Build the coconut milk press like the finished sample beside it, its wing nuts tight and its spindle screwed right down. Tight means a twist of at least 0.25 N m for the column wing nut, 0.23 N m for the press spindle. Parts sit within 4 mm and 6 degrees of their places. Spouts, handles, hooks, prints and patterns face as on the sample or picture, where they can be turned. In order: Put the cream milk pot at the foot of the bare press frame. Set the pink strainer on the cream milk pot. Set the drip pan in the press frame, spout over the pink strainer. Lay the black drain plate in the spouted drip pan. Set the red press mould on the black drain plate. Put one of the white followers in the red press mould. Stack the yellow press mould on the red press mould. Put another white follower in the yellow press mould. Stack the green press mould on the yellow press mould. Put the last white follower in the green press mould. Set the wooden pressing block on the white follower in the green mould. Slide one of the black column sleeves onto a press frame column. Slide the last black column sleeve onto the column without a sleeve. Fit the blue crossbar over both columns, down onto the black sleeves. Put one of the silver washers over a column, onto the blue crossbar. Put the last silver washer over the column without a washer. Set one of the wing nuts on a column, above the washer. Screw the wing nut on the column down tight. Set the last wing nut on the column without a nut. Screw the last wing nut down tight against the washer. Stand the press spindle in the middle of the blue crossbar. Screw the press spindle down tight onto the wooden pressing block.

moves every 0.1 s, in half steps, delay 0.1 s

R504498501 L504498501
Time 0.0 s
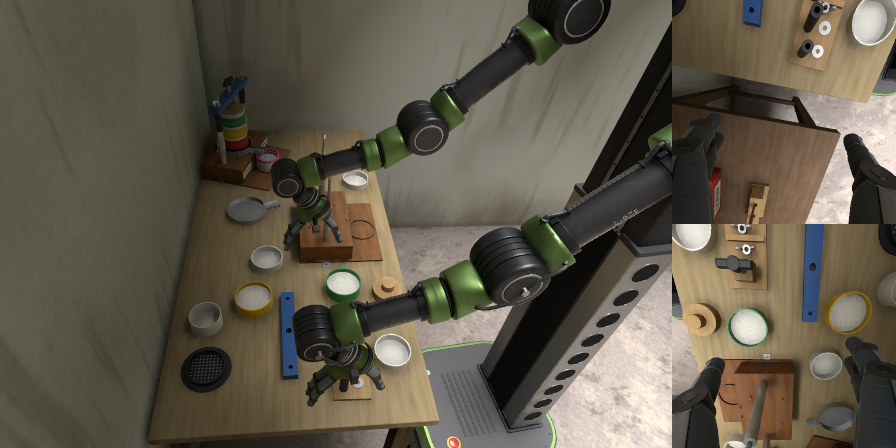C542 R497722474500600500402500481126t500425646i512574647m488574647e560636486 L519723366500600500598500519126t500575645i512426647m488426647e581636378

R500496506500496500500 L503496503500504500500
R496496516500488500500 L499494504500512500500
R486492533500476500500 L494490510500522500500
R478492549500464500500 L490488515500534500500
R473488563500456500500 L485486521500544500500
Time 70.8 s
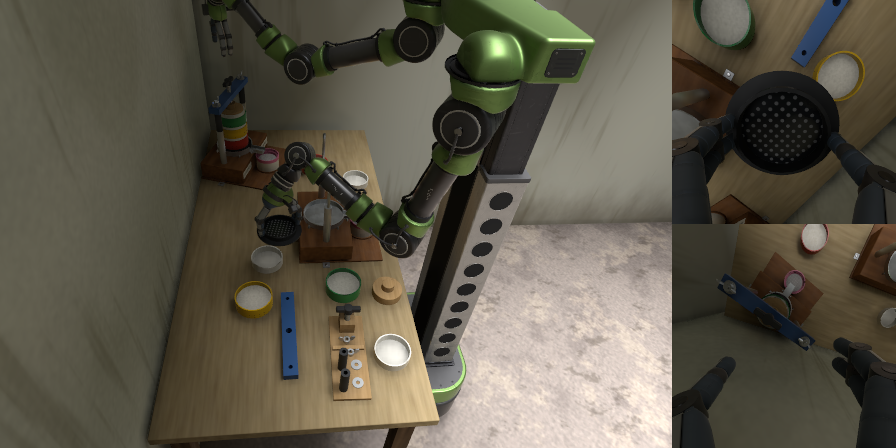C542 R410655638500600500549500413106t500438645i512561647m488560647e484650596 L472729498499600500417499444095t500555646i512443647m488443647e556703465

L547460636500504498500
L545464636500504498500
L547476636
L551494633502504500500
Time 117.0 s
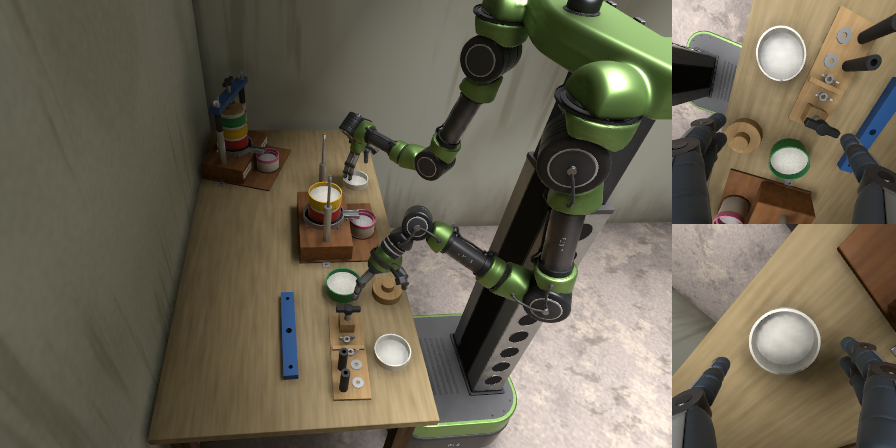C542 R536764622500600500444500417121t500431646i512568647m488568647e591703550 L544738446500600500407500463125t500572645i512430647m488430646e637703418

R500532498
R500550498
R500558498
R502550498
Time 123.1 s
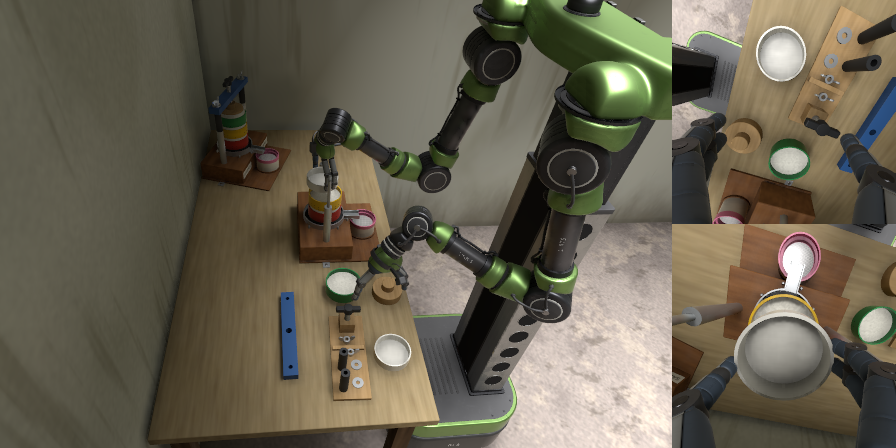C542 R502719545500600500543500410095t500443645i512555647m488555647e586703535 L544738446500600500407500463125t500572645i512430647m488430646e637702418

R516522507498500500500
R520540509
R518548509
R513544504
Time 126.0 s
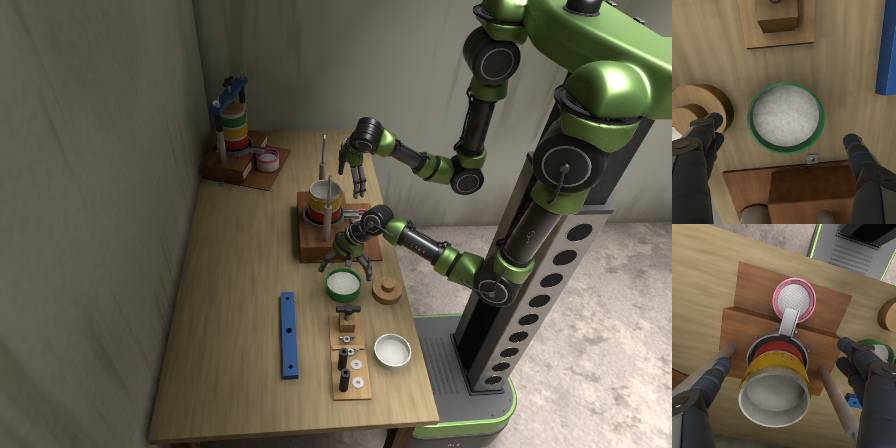C542 R527729551500600500544500410115t500433645i512565647m488565647e612705537 L523760481500600500401500511126t500575645i512427647m488427646e612705430

R630562487
R627564483500498500500
R627566483
R625566484500498500500
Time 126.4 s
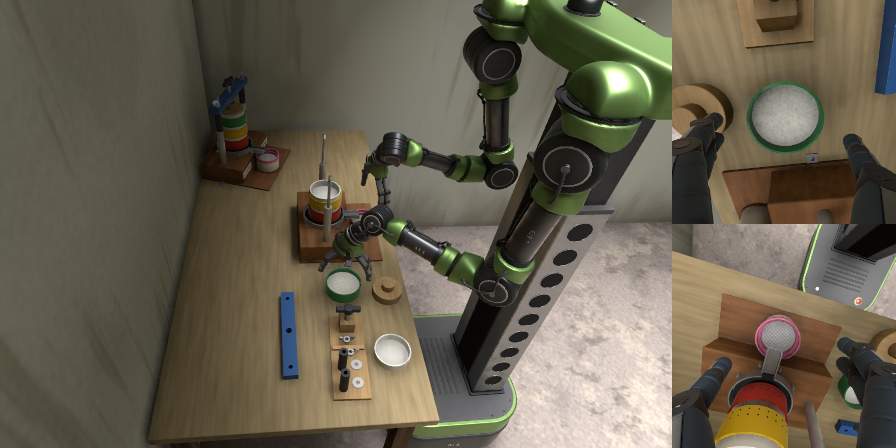C542 R547739549500600500545500411115t500433645i512565647m488565647e637700539 L523760481500600500401500512126t500575645i512427647m488427646e612705430

R627568485
R627568485500498500500
R627568483
R623564486
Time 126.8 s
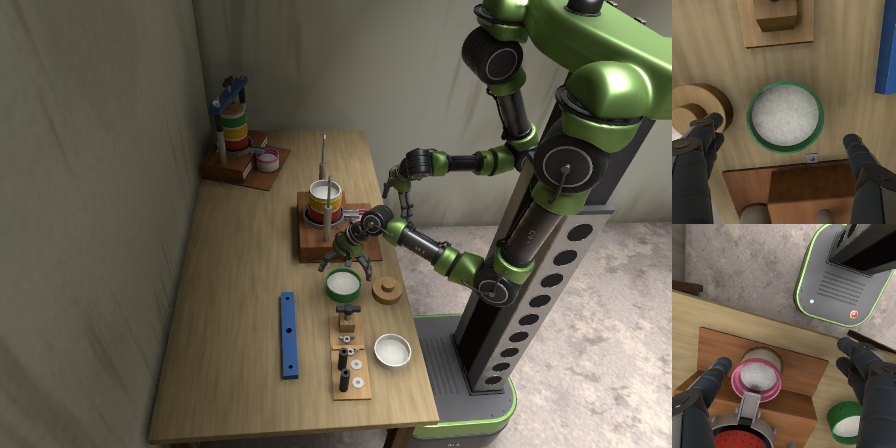C542 R567750546500600500546500411115t500433645i512565647m488565647e658689547 L523760481500600500401500511126t500575645i512427647m488427646e612705430

R604554489
R582544493
R564534495
R556530494
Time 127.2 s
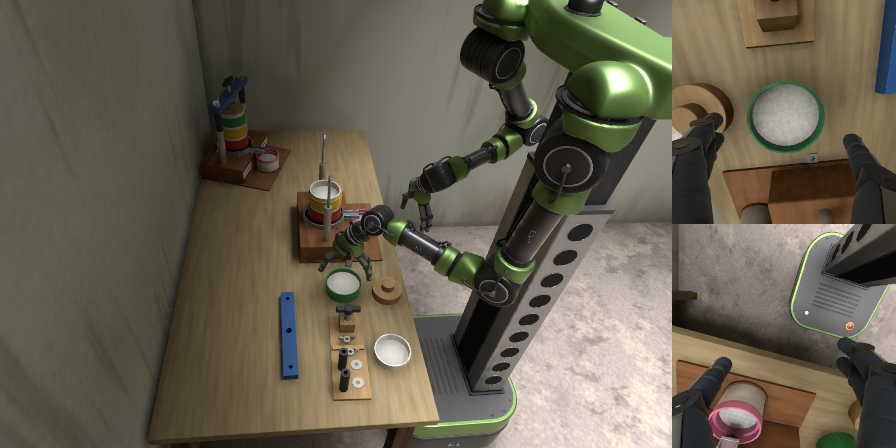C542 R584759544499600500546500411115t500433645i512565647m488565647e662678570 L523760481500600500401500511126t500575645i512427647m488427646e612705430

R552528495
R548524493500498498500
R544522494
R532516498
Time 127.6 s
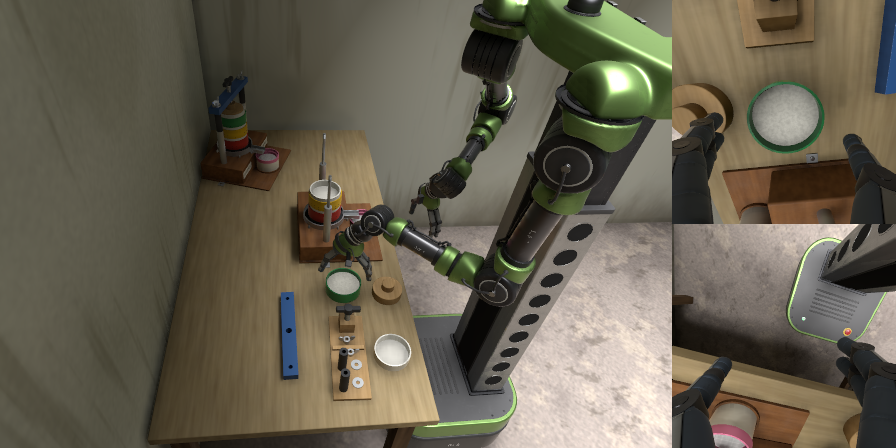C542 R592763543500600500546500411115t500433645i512565647m488565647e644675594 L523760481500600500401500511126t500575645i512427647m488427646e612705430

hold
R510502498500500500500
hold
hold
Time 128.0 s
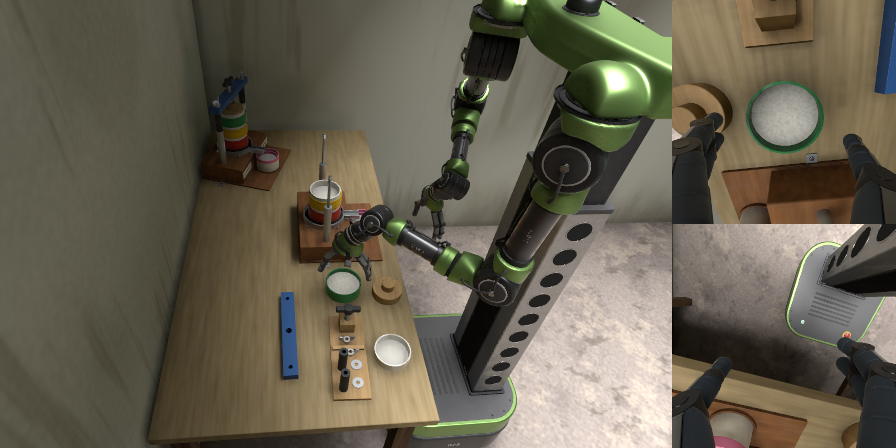C542 R595765543500600500547500412115t500433645i512565647m488565647e624675604 L522760481500600500401500512126t500575645i512427647m488427646e612705430

hold
hold
L500520500
L498540502
L498558502
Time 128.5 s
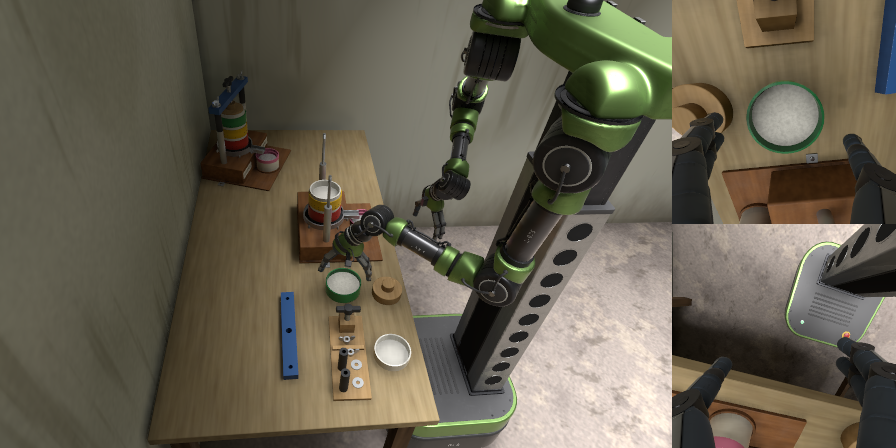C542 R595765543500600500547500412115t500433645i512565647m488565647e622675604 L522761481500600500401500511126t500575645i512427647m488427646e612705430

L498564500500502500500
L500556500
L502542498
L502524498500500500500
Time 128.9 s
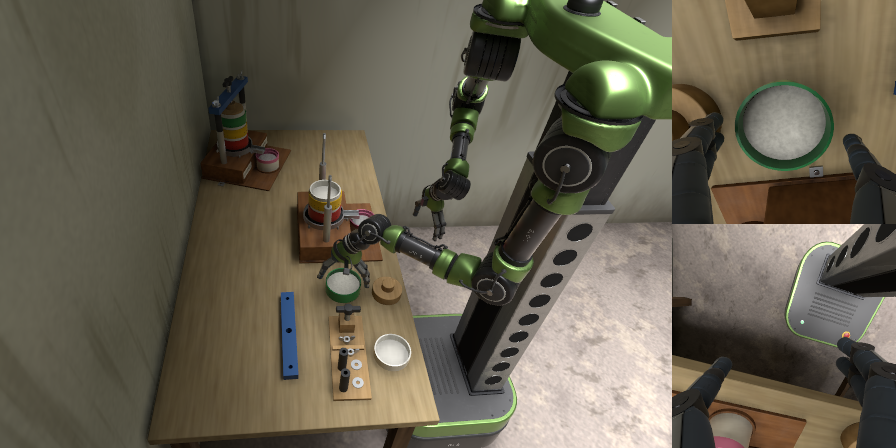C542 R595765543500600500547500412115t500433645i512565647m488565647e622675604 L522770481500600500401500512126t500575645i512427647m488427646e611705431

hold
hold
hold
hold
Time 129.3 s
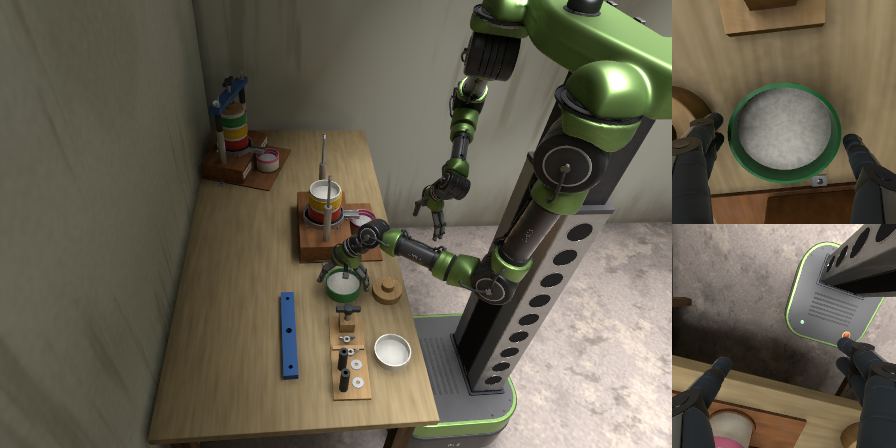C542 R595765543500600500547500412115t500433645i512565647m488565647e622675604 L522774481500600500401500512126t500575645i512427647m488427646e610705431

Lt500494500i500505500m500505500
hold
Lt500494500i500504500m500505500
Lt500494500i500504500m500505500
Lt500494500i500504500m500505500
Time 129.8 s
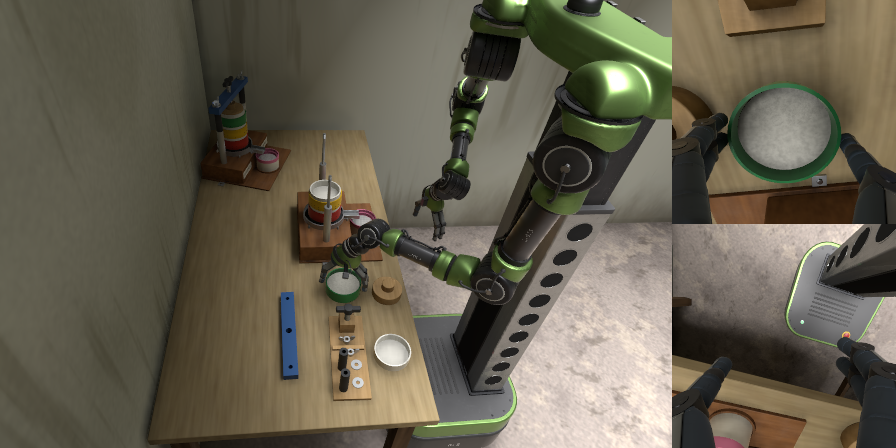C542 R595765543500600500547500412115t500433645i512565647m488565647e622675604 L522774481500600500401500512118t500568645i512432647m488433647e610705431

Lt500494500i500504500m500505500
Lt500495500i500504500m500504500
Lt500500501i500504500m500504500
Lt500501500i500500499m500499500
Lt500491501i500503501m500505501
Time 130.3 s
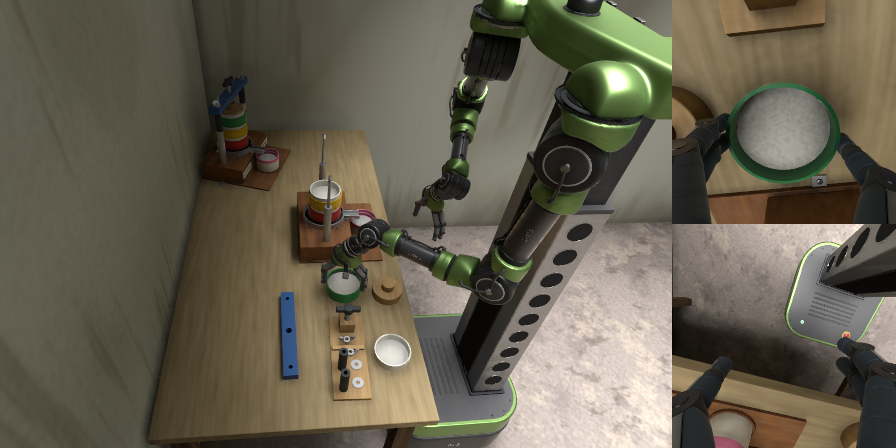C542 R595765543500600500547500412115t500433645i512565647m488565647e622675604 L522774481500600500401500512108t500563645i512438647m488438647e610705431

Lt500482502i500508502m500510502
Lt500478501i500514502m500516502
L502490500i500516502m500517502
L502472500i500517502m500518502
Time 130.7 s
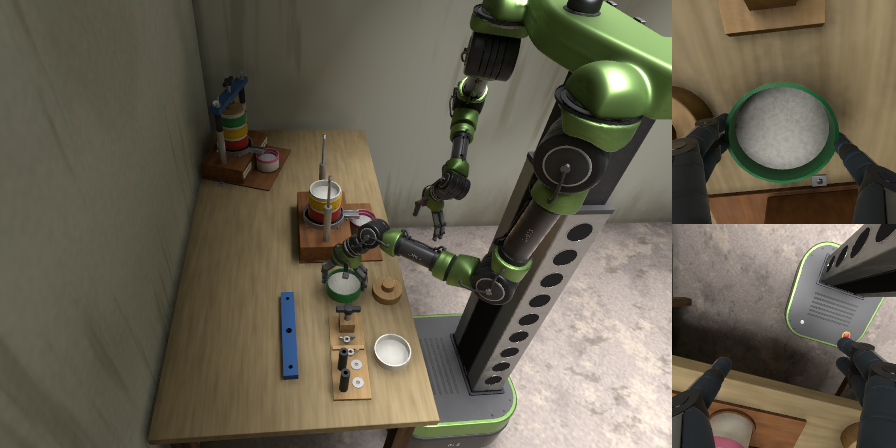C542 R595765543500600500547500412115t500433645i512565647m488565647e622675604 L522774481500600500401500512105t500559646i512437647m488437647e610705431

L506442509500502500500
L510412523500506500500
L518392542500510500500
L525384559500514500500
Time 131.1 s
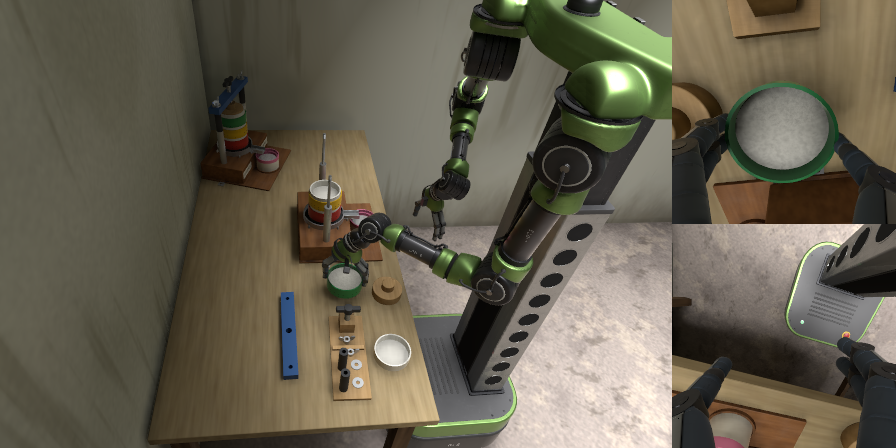C542 R595765543500600500547500412115t500433645i512565647m488565647e622675604 L523767483500600500401500513104t500559646i512438647m488438647e611705431

L532386574500516500500
L537390581500518500500
L542394584500518500500
L546398585500516500500
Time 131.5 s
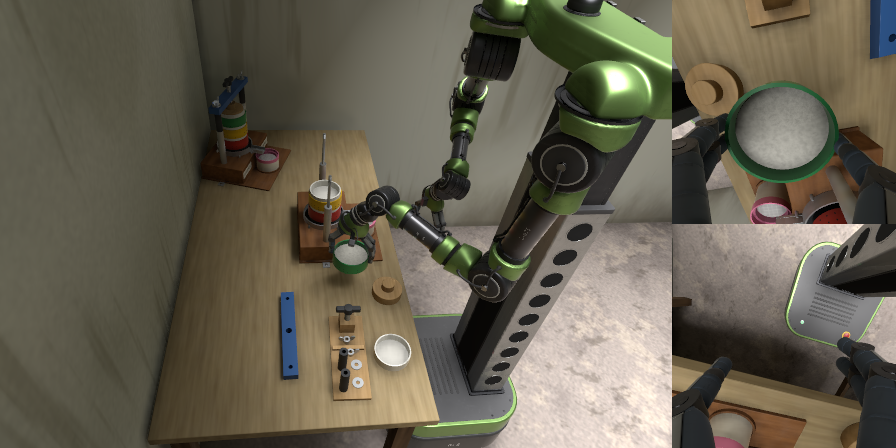C542 R595765543500600500547500412115t500433645i512565647m488565647e622675604 L527749493500600500402500521104t500559645i512438647m488438647e609704434

L545400590502516500500
L537404595502516500500
L520408600502516500500
L498412604500516498500
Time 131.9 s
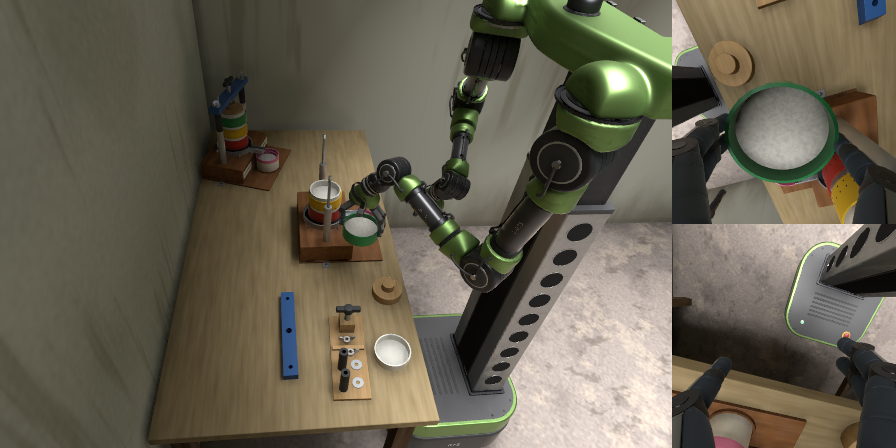C542 R595765543500600500547500412115t500433645i512565647m488565647e622675604 L533733507500600500405500530104t500559645i512438647m488438647e605703440

L474420606500516498500
L452430606500516500500
L433442603502516500500
L420454600502514500500
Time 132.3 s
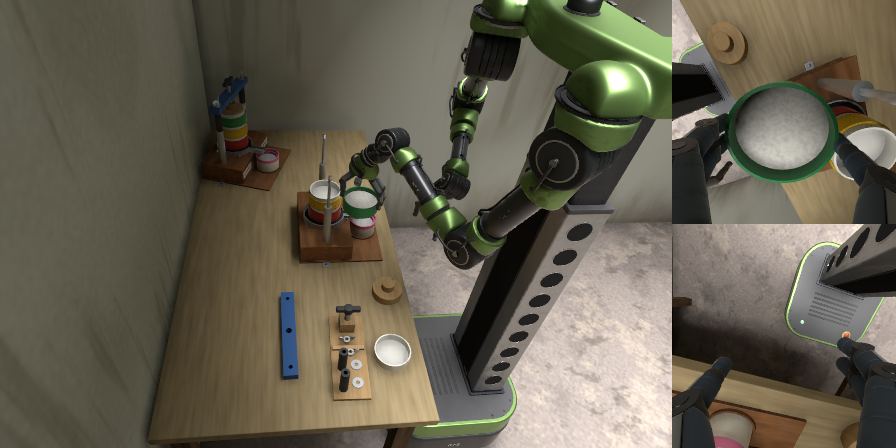C542 R595765543500600500547500412115t500433645i512565647m488565647e622675604 L531720525500600499408500538104t500559645i512438647m488438647e596698455

L410466596502512500500
L403476593502512502500
L411484581502510502500
L426490564502508502500
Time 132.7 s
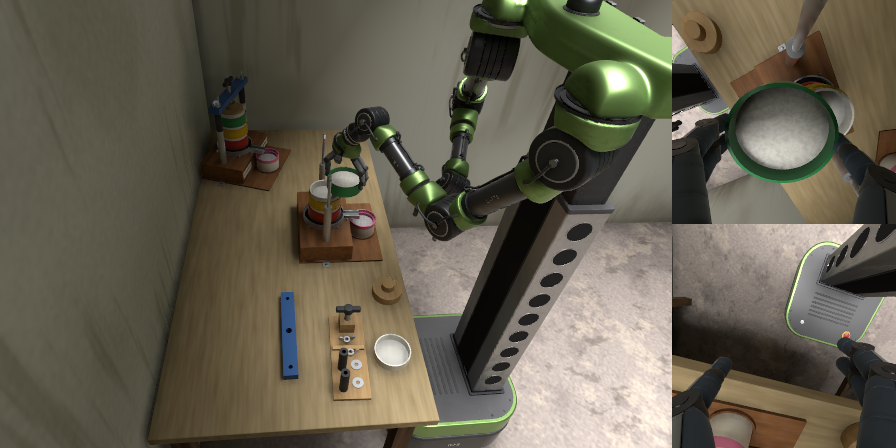C542 R595765543500600500547500412115t500433645i512565647m488565647e622675604 L517715541501600500411501545104t500559645i512438647m488438647e583688469

L451494541
L473496519
L489496506500502502500
hold
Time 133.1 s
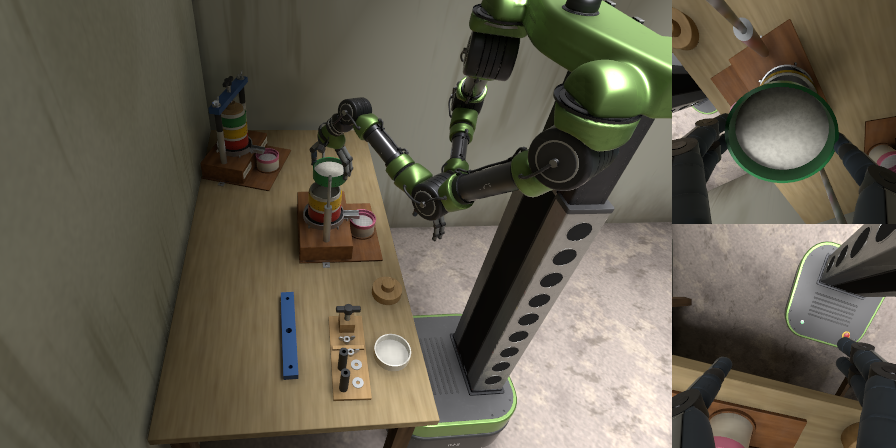C542 R595765543500600500547500412115t500433645i512565647m488565647e622675604 L507714549501600500412501548104t500559645i512438647m488438647e576680476

hold
hold
L499508492
L493520485
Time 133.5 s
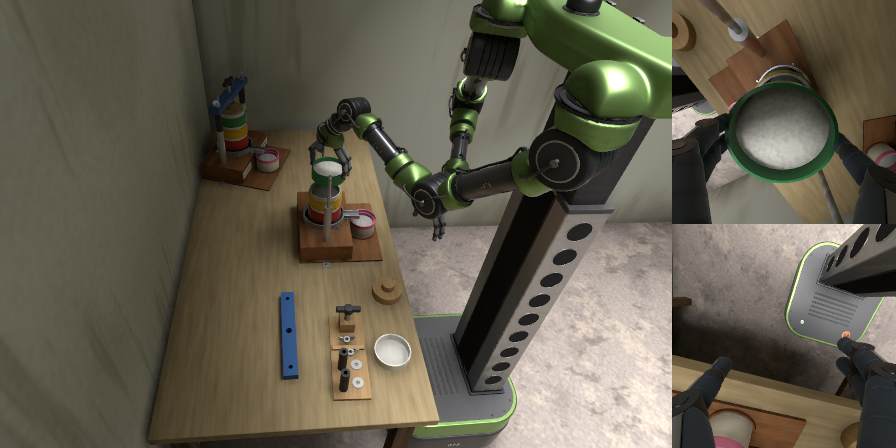C542 R595765543500600500547500412115t500433645i512565647m488565647e622675604 L506714550500600500413500549104t500559645i512438647m488438647e576679477

L491536481
L491544481
L494540487
L499532492
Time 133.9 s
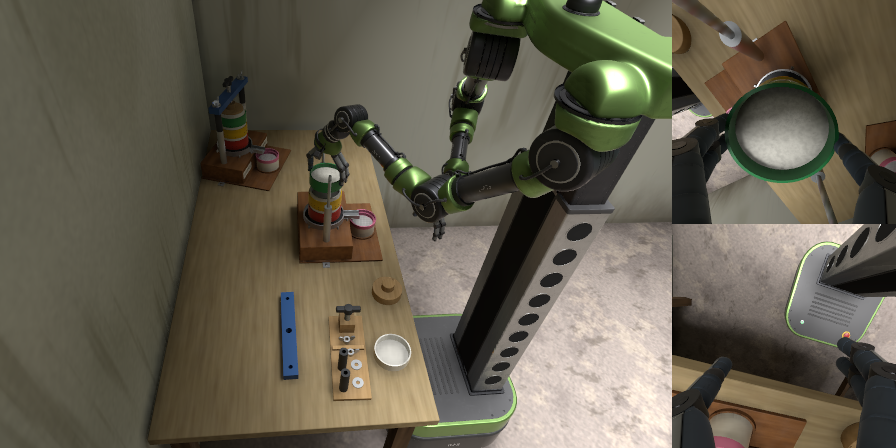C542 R595765543500600500547500412115t500433645i512565647m488565647e622675604 L505720547500600500413500549104t500559645i512438647m488438647e576681475

L501522496
L502516498
L502512498
L502512498
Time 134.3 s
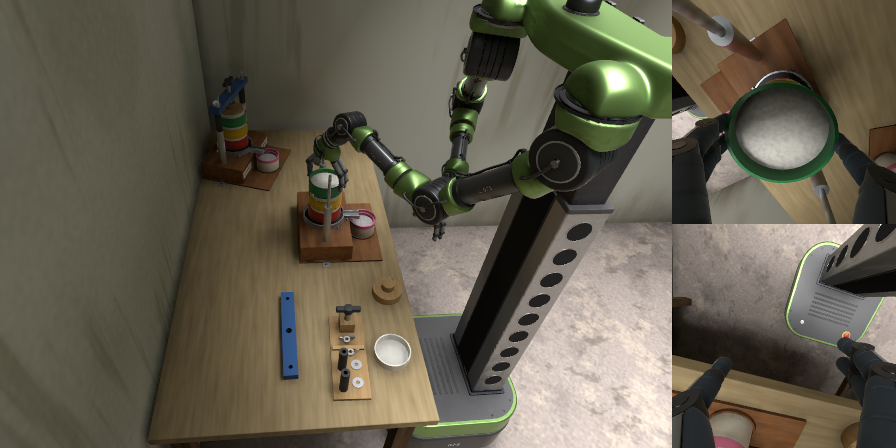C542 R595765543500600500547500412115t500433645i512565647m488565647e622675604 L504724547500600500413500549104t500559645i512438647m488438647e576682474

hold
hold
hold
L502500498500498500500t500486501i500513502m500514502
Lt500495501i500504501m500505501
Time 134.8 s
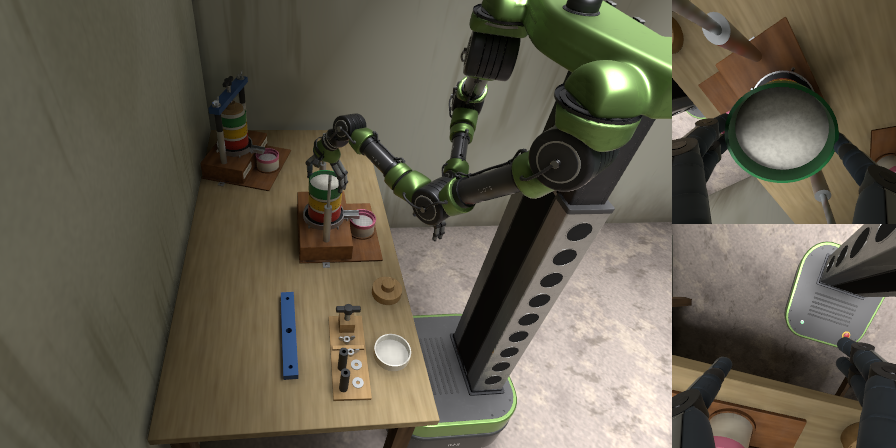C542 R595765543500600500547500412115t500433645i512565647m488565647e622675604 L504725547500600500413500549104t500559645i512438647m488438647e576682474

L502498498t500501500i500499500m500499500
L502494498t500502500i500498500m500498500
L502478498t500503500i500497500m500497500
L506460497t500504500i500496500m500496500
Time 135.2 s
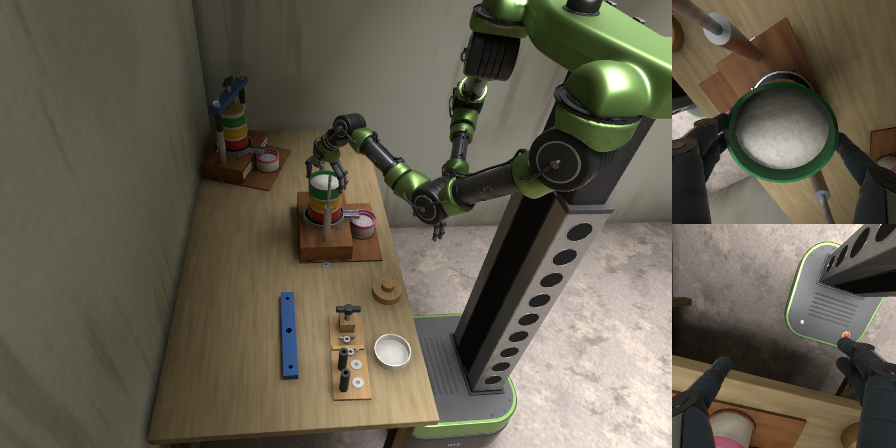C542 R595765543500600500547500412115t500433645i512565647m488565647e622675604 L504725547500600500412500548109t500561645i512435647m488435646e576682474

L520442484t500510500i500493500m500493500
L537436469502500502500t500508500i500496500m500496500
L561448446i500499500m500499500
L581464429502498502500
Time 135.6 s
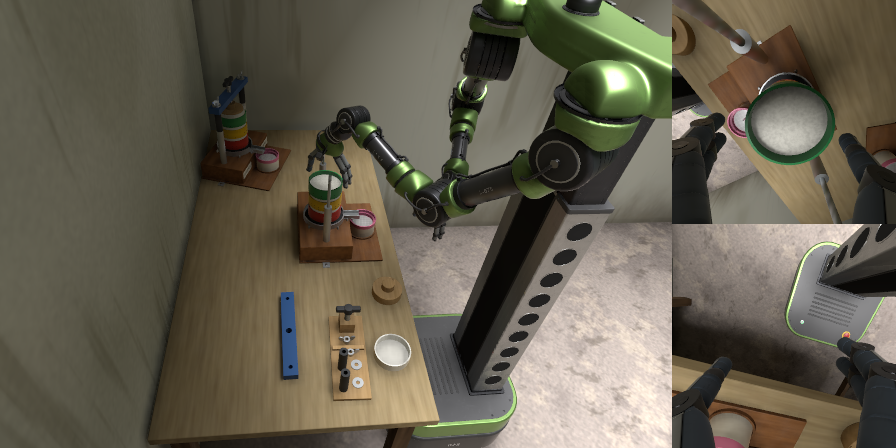C542 R595765543500600500547500412115t500433645i512565647m488565647e622675604 L507717544499600501412499548124t500571645i512429647m488429646e577683473

L596482412500496502500
L602494400500494500500
L601504392498490498500
L596512387497486496500
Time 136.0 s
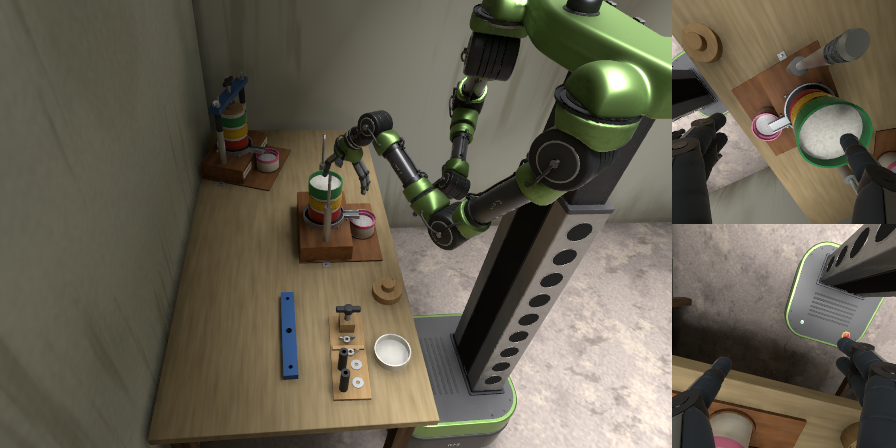C542 R595765543500600500547500412115t500433645i512565647m488565647e622675604 L521714531498600502411498546124t500571645i512430647m488430646e587693463

L586520381497482494500
L577528376495478493500
L568534370495476495500
L559540367495474497500
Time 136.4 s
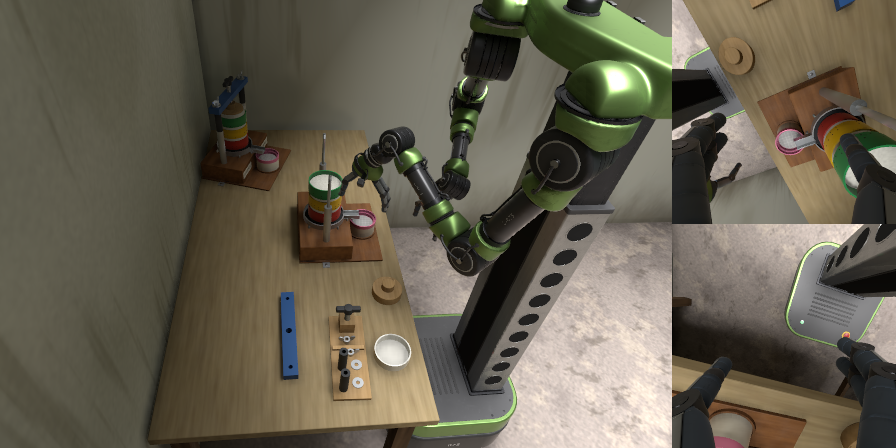C542 R595765543500600500547500412115t500433645i512565647m488565647e622675604 L535717512501600500407500537124t500571645i512430647m488430646e599701449

L551542365498472500500
L545544364498470502500
L539548365499470504500
L535552366499472504500
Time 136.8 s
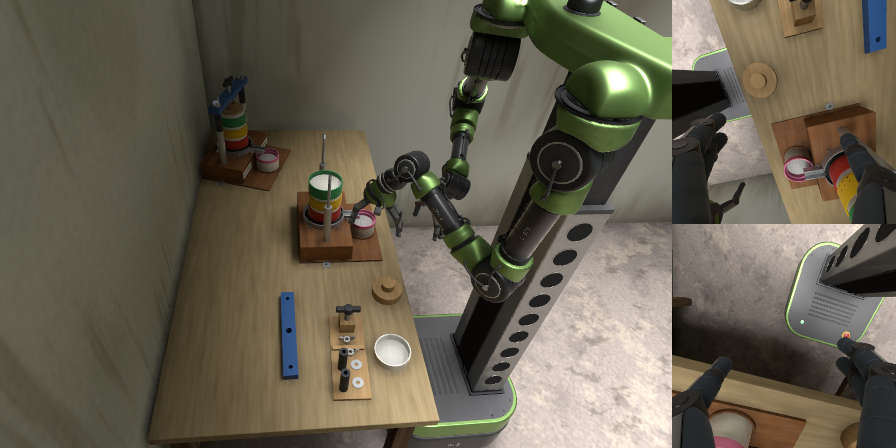C542 R595765543500600500547500412115t500433645i512565647m488565647e622675604 L543724491501600500403501522124t500571645i512430647m488430646e612705433

L531560368501472504500
L530566371500472502500
L526570373500472502500
L526574375500474502500
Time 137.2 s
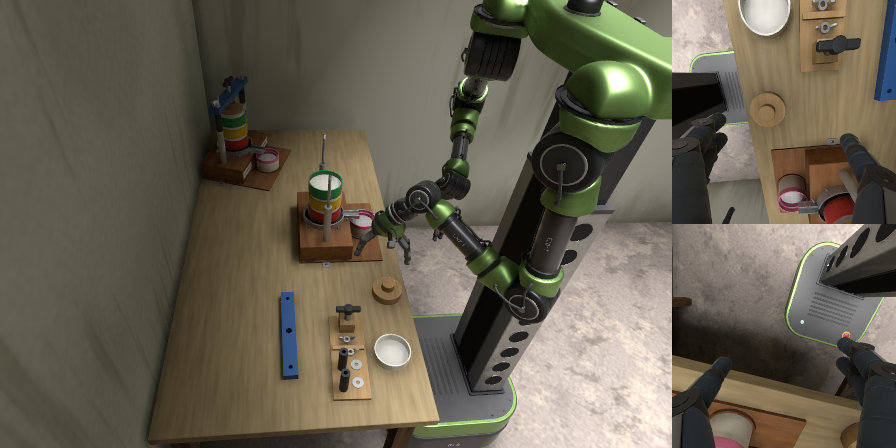C542 R595765543500600500547500412115t500433645i512565647m488565647e622675604 L547733470499600500400499507124t500571645i512430647m488430646e627704418

L524576376500474500500
L524580376500474500500
L523582378500474500500
L523582380500474500500
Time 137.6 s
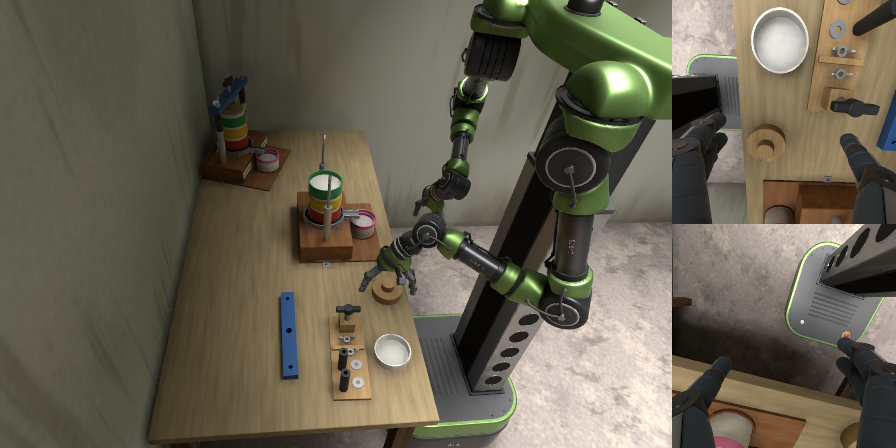C542 R595765543500600500547500412115t500433645i512565647m488565647e622675604 L551746450499600500400499492124t500571645i512430647m488430646e644700412

L521582382500474500500
L522580386500476498500
L519570403498480498500
L515554424498484500500
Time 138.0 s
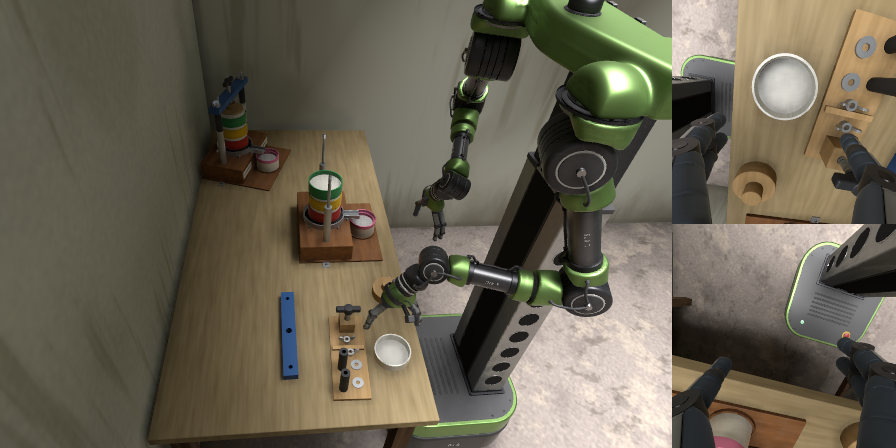C542 R595765543500600500547500412115t500433645i512565647m488565647e622675604 L554759432500600501402500479124t500571645i512430647m488430646e655696419

L508532454498490500500
L504516475
hold
hold
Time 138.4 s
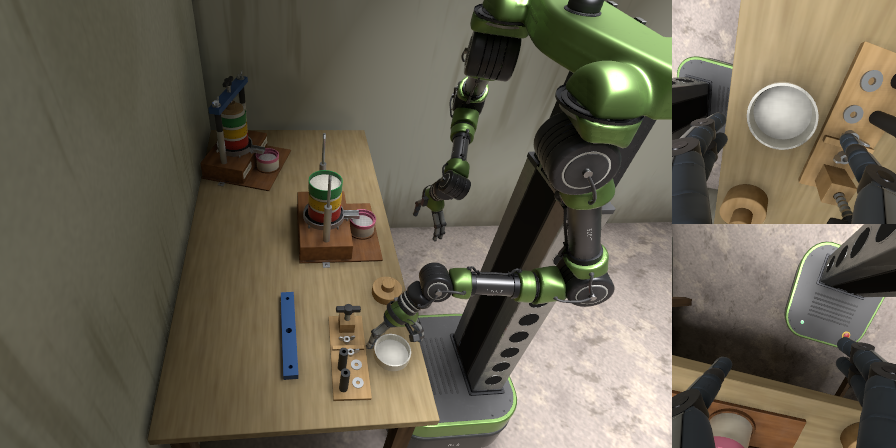C542 R595765543500600500547500412115t500433645i512565647m488565647e622675604 L556764424500600500404500473124t500571645i512430647m488430646e658696425

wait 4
L498500498
hold
hold
hold
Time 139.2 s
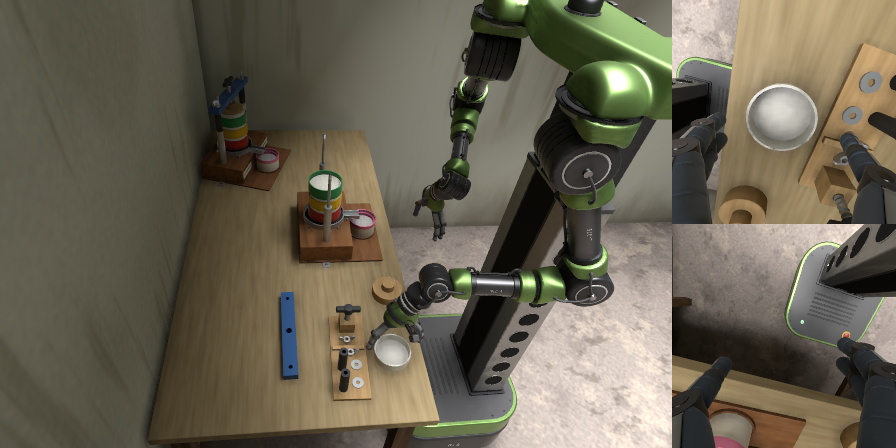C542 R595765543500600500547500412115t500433645i512565647m488565647e622675604 L556764424500600500404500473124t500571645i512430647m488430646e658696426

hold
L502516502t500497501i500502501m500502501
L507534503502498500500t500493502i500505501m500505501
L507552503t500498501i500501501m500502501
L506558501t500501499i500500499m500500499
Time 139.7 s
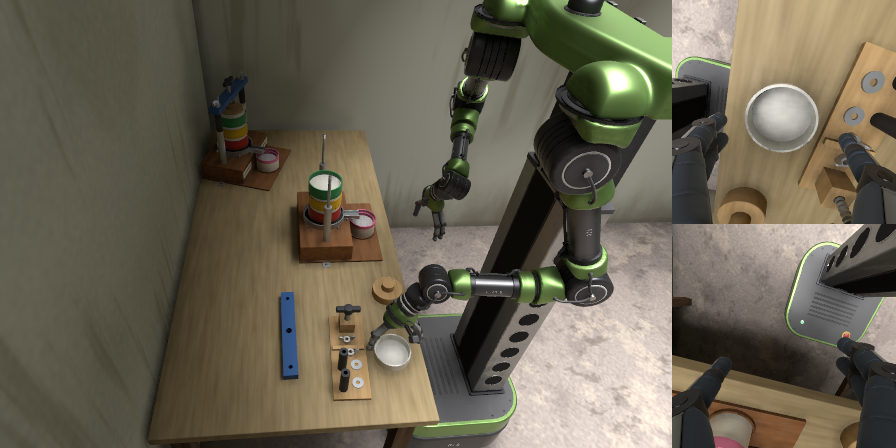C542 R595765543500600500547500412115t500433645i512565647m488565647e622675604 L556766424500600500404500473119t500568646i512432647m488432647e658696425

L502552500t500503499m500498499
L502540500i500499499
hold
hold
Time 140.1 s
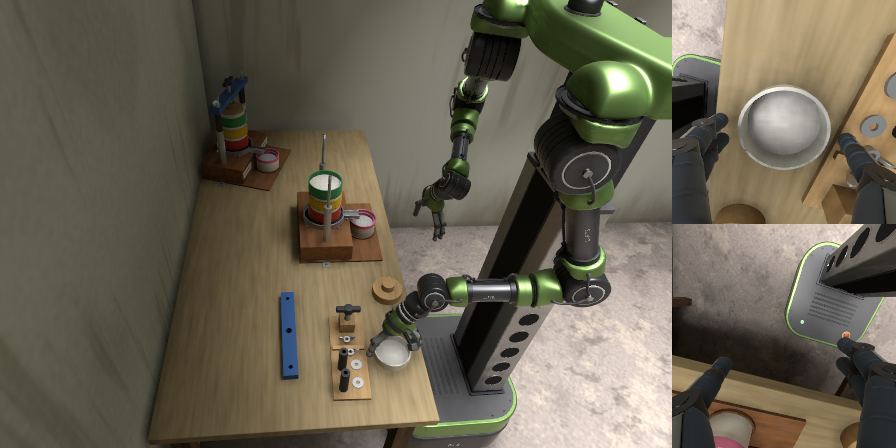C542 R595765543500600500547500412115t500433645i512565647m488565647e622675604 L556775424500600501404500472120t500569646i512432647m488432647e656696425

hold
hold
Lt500496500i500504500m500505500
Lt500495500i500505500
Li500505500m500505500
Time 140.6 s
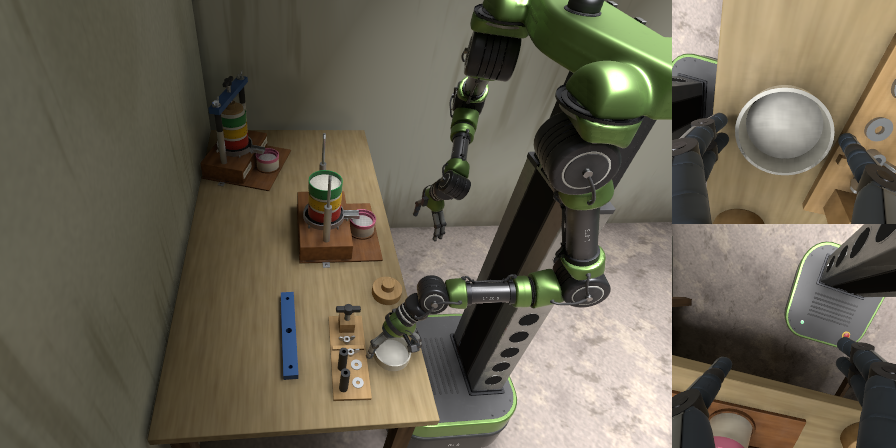C542 R595765543500600500547500412115t500433645i512565647m488565647e622675604 L557776424500600501404500472119t500569646i512433647m488433647e656696425

Lt500496500i500505500m500505500
Lt500496500i500505500m500505500
Lt500496500i500505500m500505500
Lt500496500i500505500m500505500
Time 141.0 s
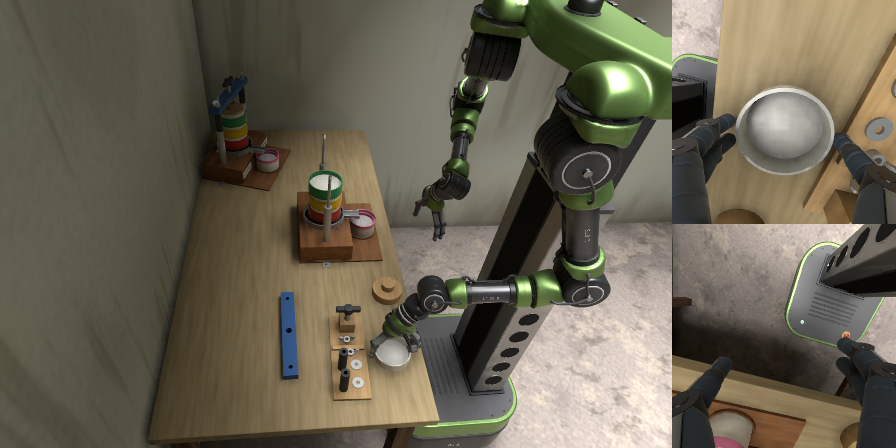C542 R595765543500600500547500412115t500433645i512565647m488565647e622675604 L557776424500600501404500472105t500562646i512440647m488441647e656696425

Lt500496500i500505500m500505500
Lt500496500i500505500m500505500
Lt500500499i500501500m500501500
Lt500493501i500505501m500506501
Lt500485501i500510501m500511501
L500498500t500479501i500515501m500515501
L500480500t500481501
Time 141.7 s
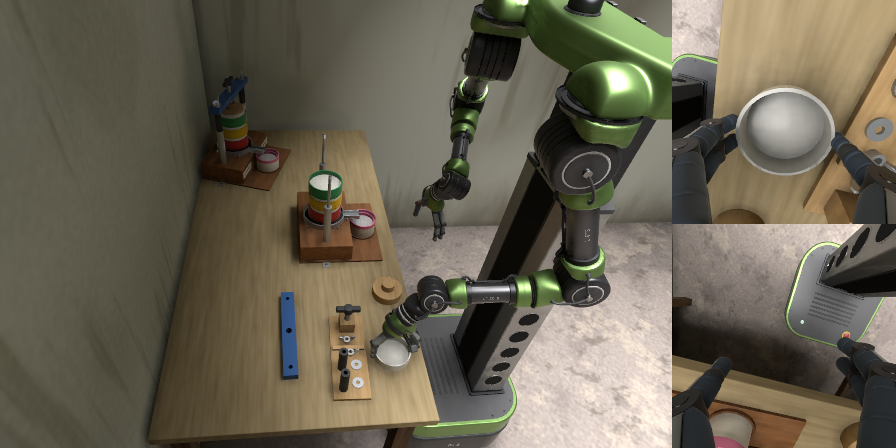C542 R595765543500600500547500412115t500433645i512565647m488565647e622675604 L557776424500600501404500472096t500558645i512445647m488445646e656696425

L499458506t500480500i500517500m500517500
L499430529500504500500
L496412558500510500500
L495404586500514500500
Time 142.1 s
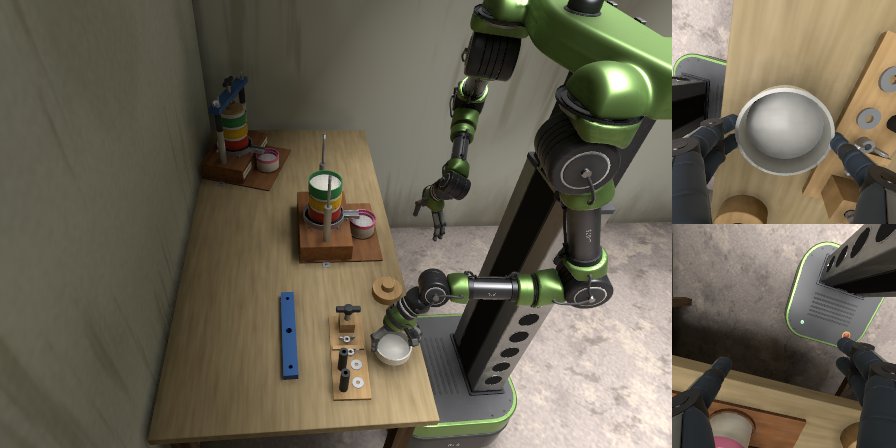C542 R595765543500600500547500412115t500433645i512565647m488565647e622675604 L556769427500600500404500473095t500557645i512445647m488445646e657696424

L494406605500516500500
L492410615500516500500
L491416619500516500500
L489420622502516500500
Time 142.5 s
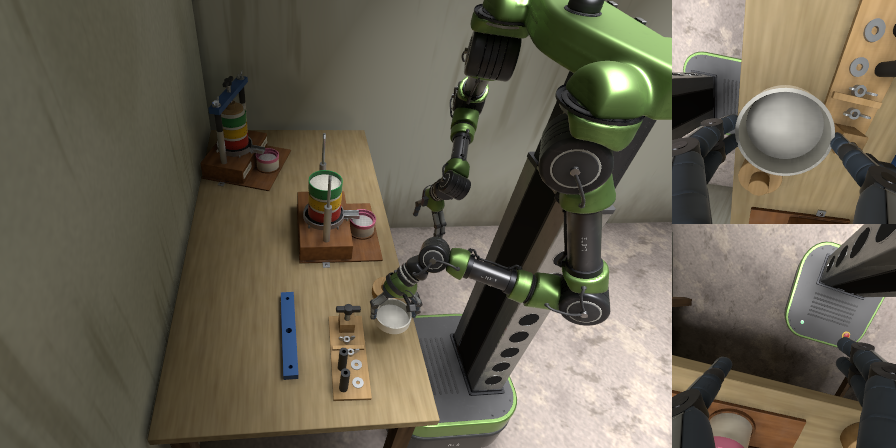C542 R595765543500600500547500412115t500433645i512565647m488565647e622675604 L555754443500600500402500482095t500557645i512445647m488445646e653697413

L487422622502518500500
L484422625502518500500
L480424626502520500500
L476426624502520500500
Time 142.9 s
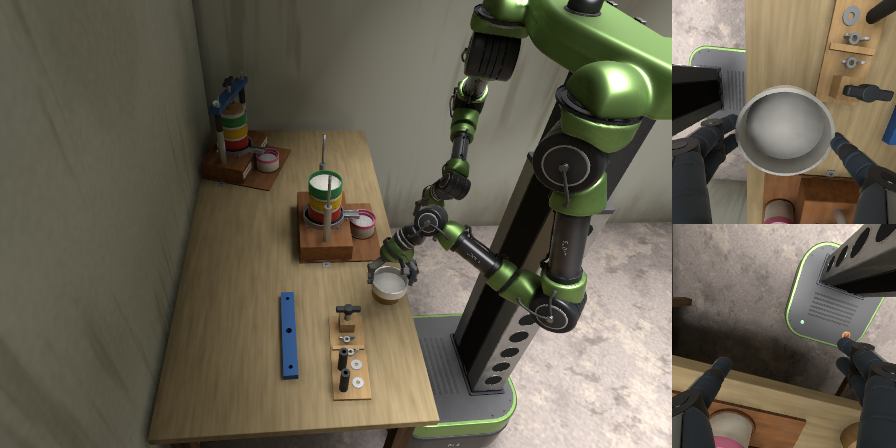C542 R595765543500600500547500412115t500433645i512565647m488565647e622675604 L553742463499600500400499491095t500557645i512445647m488445646e639701410

L472428625500520498500
L469430623500518498500
L465430624500518500500
L461432623502516500500
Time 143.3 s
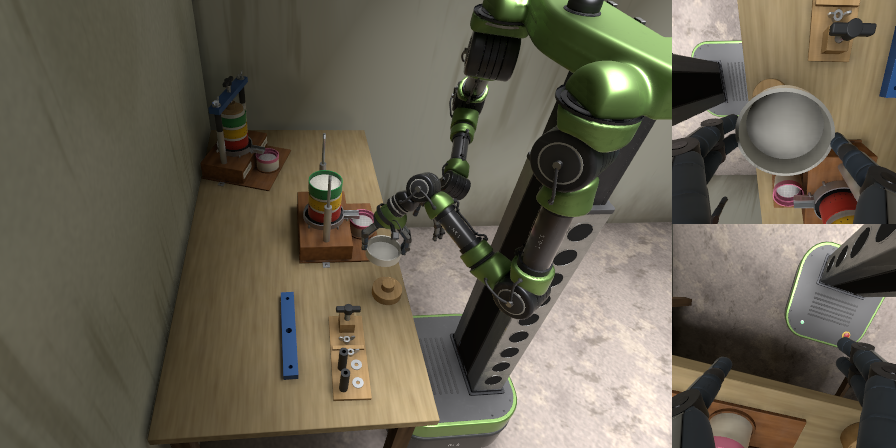C542 R595765543500600500547500412115t500433645i512565647m488565647e622675604 L548731483500600500400500502095t500557645i512445647m488445646e622705421

L459434623502516500500
L457434624502514500500
L455436622500514500500
L447442621500512500500
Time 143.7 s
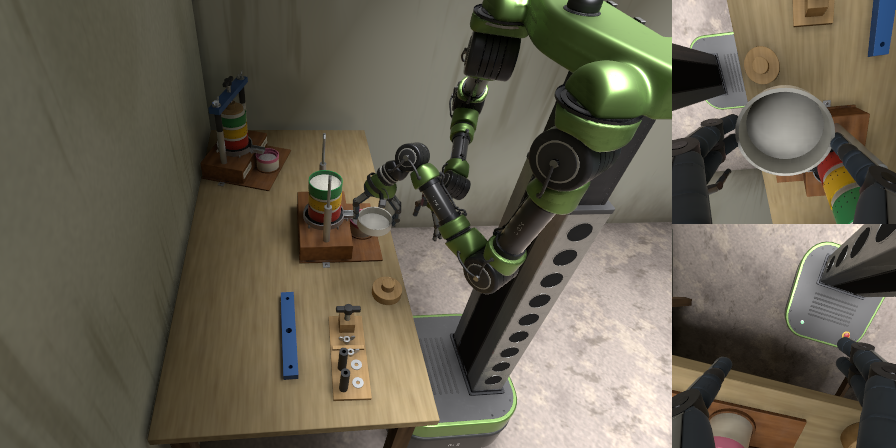C542 R595765543500600500547500412115t500433645i512565647m488565647e622675604 L541720503500600500401500510095t500557645i512445647m488445646e608704438

L438448619500512500500
L430454616502510500500
L421460614502510502500
L412468609502510502500
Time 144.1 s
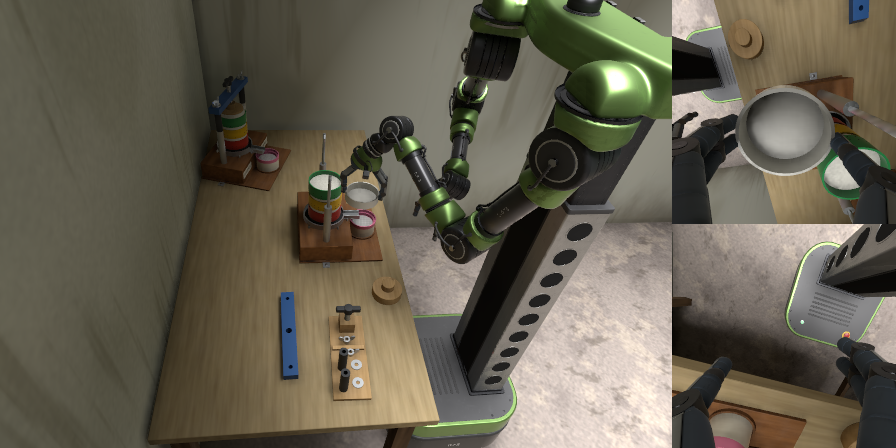C542 R595765543500600500547500412115t500433645i512565647m488565647e622675604 L531712522501600499401501517095t500557645i512445647m488445646e595698456

L407474606502510502500
L403478603502508502500
L404482599502508502500
L415486580502506502500
